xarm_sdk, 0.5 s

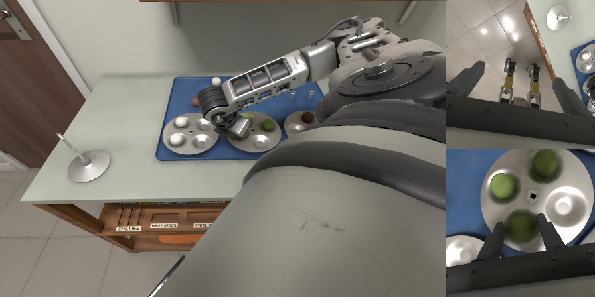R 314 -413 37, 1 -53 -85, -100 -2 0, 52. L 461 108 434, 0 0 -100, 0 -100 0, 110. Base. Head -51 52. Camera 87 -58 480, 39 -48 -79, -78 -63 0
right.set_servo_cartesian([313.8, -412.9, 36.8, -180.0, -32.0, -88.7])
right.set_gripper_position(402)
left.set_servo_cartesian([461.0, 107.7, 433.6, 180.0, 0.0, 0.0])
left.set_gripper_position(850)
base.move(0.0, 0.0, 0.0)
head.move(-51.0, 52.0)

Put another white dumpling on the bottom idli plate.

right.set_servo_cartesian([376.9, -446.0, 77.7, -180.0, -25.5, -79.0])
head.move(-51.1, 51.9)
